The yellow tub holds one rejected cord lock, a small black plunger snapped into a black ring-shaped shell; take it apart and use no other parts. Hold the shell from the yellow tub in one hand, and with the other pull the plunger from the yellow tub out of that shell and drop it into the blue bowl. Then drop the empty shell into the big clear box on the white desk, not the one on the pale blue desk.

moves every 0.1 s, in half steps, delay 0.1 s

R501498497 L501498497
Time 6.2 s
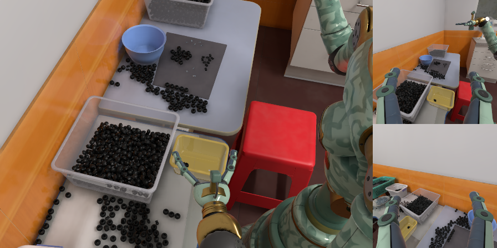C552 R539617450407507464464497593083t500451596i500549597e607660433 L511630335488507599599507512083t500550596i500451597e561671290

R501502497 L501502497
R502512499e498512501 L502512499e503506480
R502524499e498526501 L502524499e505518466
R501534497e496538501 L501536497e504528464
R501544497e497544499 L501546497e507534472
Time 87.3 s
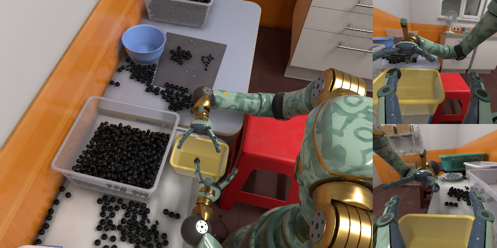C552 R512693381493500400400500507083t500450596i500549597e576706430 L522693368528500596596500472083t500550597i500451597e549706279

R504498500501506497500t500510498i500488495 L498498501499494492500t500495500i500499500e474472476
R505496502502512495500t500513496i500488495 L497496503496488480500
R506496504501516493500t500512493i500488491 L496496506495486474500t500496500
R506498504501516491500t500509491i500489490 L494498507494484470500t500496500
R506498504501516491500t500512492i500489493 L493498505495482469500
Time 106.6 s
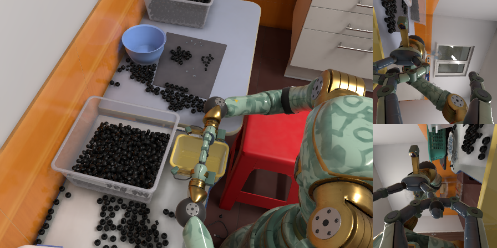C552 R515694373481500402499600500003t500493586i500507588e582704435 L515682375519488597497401489083t500549597i500450597e531692275

Ri500473464 L499498494i500499499
hold
Ri500473463 L499498492
hold
Rt500521476 L501498491i500499500
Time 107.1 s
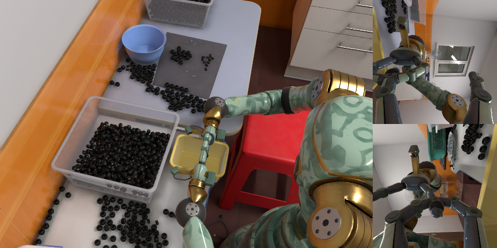C552 R515694373481500402499600500003t500494587i500507588e582704435 L515682375519488597497401489083t500549597i500450596e531692275

Ri500473462
L499500492
L499500492
Rt500522475
Li500499500
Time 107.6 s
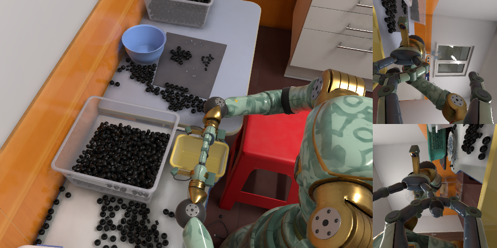C552 R515694373481500402499600500002t500494587i500507589e582704435 L515682375519488597497401489083t500549597i500450597e531692275

hold
Ri500473461 L499498492i500500499
hold
L499498492
L498498490
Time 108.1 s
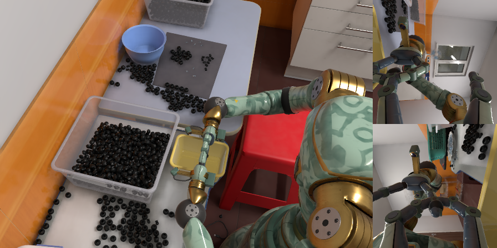C552 R515693373481500402499600500002t500493587i500506589e582704435 L515682375519488597497401489083t500549597i500451597e531692275

Rt500523474
L500500489i500498499
Rt500510493i500489491
Rt500509494i500490492 L498498490
Rt500523472i500472459
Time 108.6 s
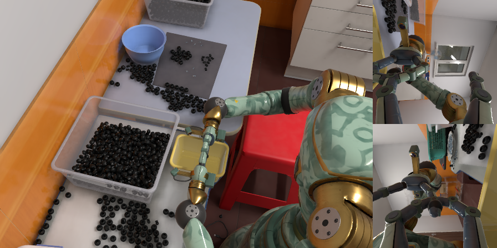C552 R515694372481500402499600500003t500493588i500506589e582704435 L515682374519488597497401488083t500549597i500452597e531692275

Rt500524471i500472458 Li500497499
R503500507
Rt500524471i500472459 L498500490
hold
Ri500472458 L497498488
